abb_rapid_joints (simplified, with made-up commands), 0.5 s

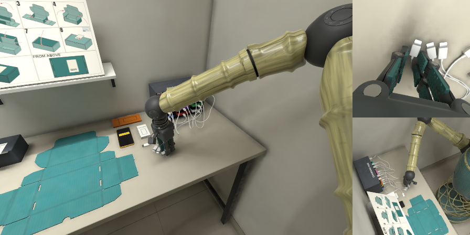R joints 125 13 56 111 -71 -64 -52, 644 61 22, 12 -12 -99, 71 70 0, 22. Torso joints 485. Base. Camera 138 3 533, 83 3 -56, 3 -100 0
MoveAbsJ [124.9,13.4,55.6,110.7,-71.2,-64.1,-51.8], v10, fine, tool0;
g_MoveTo 22.0;
Set_torso [485.5];
Set_base [0.0,0.0,0.0];

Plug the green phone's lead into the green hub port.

MoveAbsJ [124.9,13.5,55.6,110.7,-71.1,-64.1,-51.9], v10, fine, tool0;
g_MoveTo 0.0;
